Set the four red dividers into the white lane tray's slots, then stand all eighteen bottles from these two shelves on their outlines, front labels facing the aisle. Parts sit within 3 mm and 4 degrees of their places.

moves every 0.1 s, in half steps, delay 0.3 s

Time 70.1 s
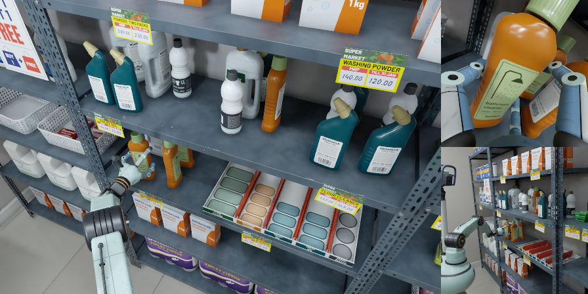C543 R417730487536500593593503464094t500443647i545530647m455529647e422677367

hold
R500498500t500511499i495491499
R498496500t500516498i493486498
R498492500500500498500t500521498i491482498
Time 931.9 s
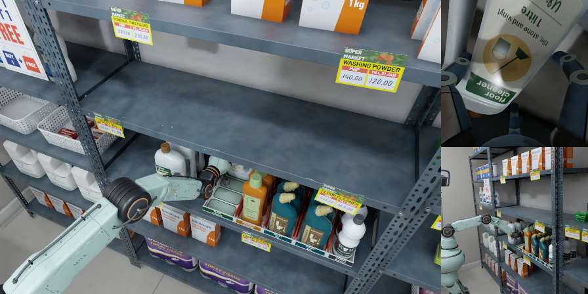C543 R508726495548500587413498548140t500418643i568535645m435537645e431675388

Rt500516505
Rt500510503
Ri499501500
Rt500506501
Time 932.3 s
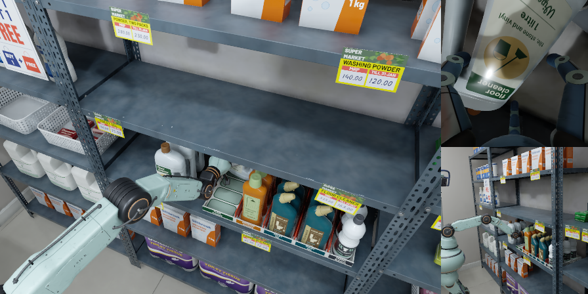C543 R508726494548500587413498548129t500420643i561531647m441534647e431675388

Rt500508501
Rt500501501i489497500m510494500
Ri489497500
R500500502t500503501i499502500m501500500
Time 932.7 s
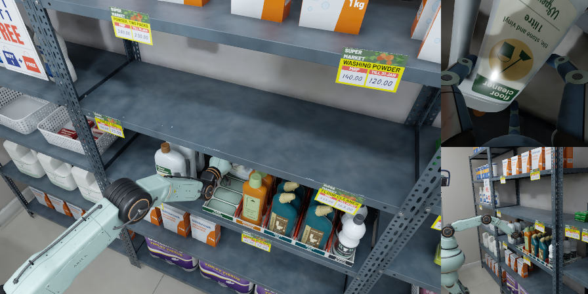C543 R509727494549500587413498549123t500427645i560531647m441534647e432675388

Rt500509502i499501501m500500501
Rt500513502i495498501m504498501
Rt500513502i491495501m509495501
Rt500513501i489493500m511494500
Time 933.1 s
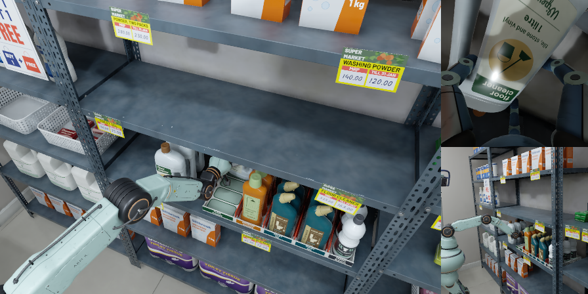C543 R509727494549500587413498549112t500427646i552530647m449529647e432676388

Rt500515500i491495499m510493499
Ri494496499
Rm505493499
Ri497495500m505492500
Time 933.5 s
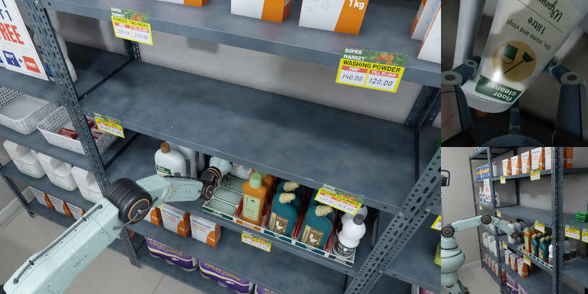C543 R509727494549500587413498549103t500433647i547528648m452530648e432676387

R500502502m505491500
hold
R500500500t500513501i498494500m504491500
Rt500512501i499494500m503492500
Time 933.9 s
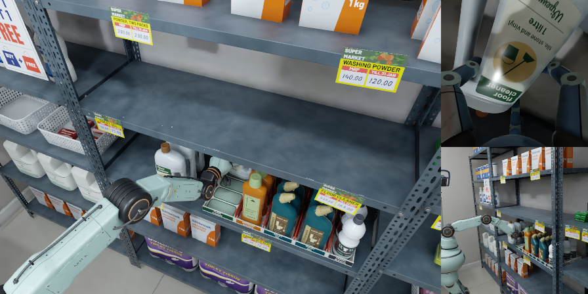C543 R509727494549500587413498549100t500434646i545528647m453530647e432676387

Ri500495500
Rt500511501m502492500
Ri501495500
hold
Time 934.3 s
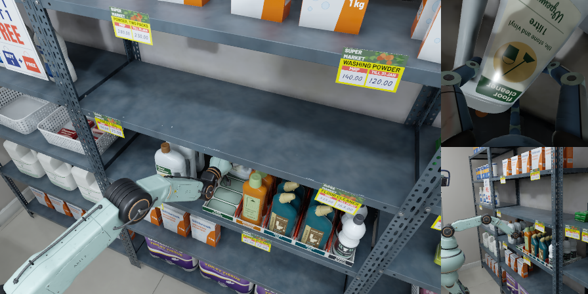C543 R509727494549500587413498549100t500434646i545528647m453529647e432676387

hold
R500500498500496500500t500513501i499494500m504491500
R498500496500492500500m504490500
R496500496500490500500
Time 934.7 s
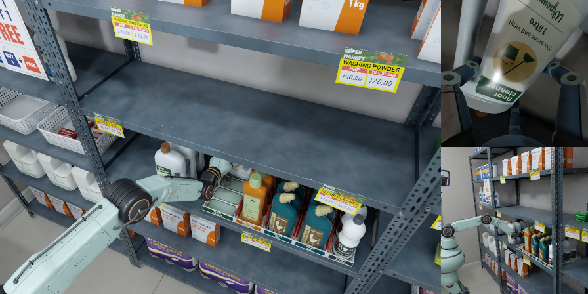C543 R509727494549500587413498549100t500434646i545528647m453529647e432676387

R497500494500490500500m503490500
R497500494500492500500
R498500496500494500500
hold
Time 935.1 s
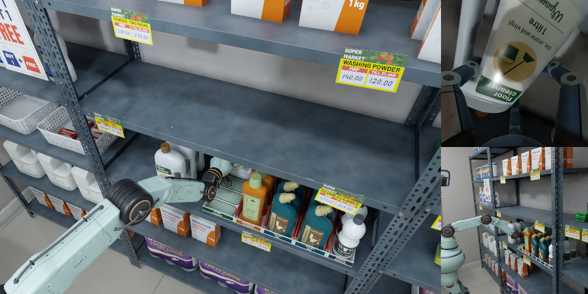C543 R509727493546500589411498546100t500434646i545528647m453529647e433676386

hold
hold
Ri500493500
hold
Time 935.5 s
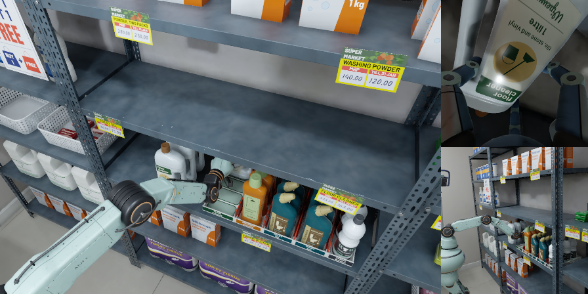C543 R508727493541500591409498541100t500434646i545528647m452529647e434676385

hold
hold
hold
hold
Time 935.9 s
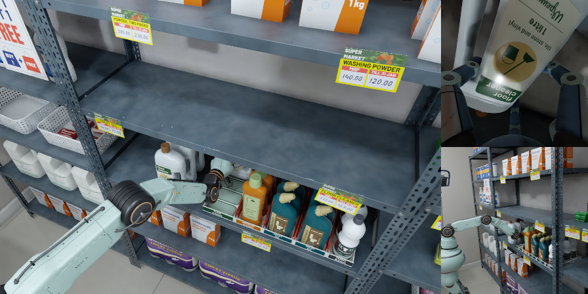C543 R508727492541500591409498541100t500434646i545528647m453529647e434676385

R502502500
hold
hold
Rt500512501i502494500m502492500
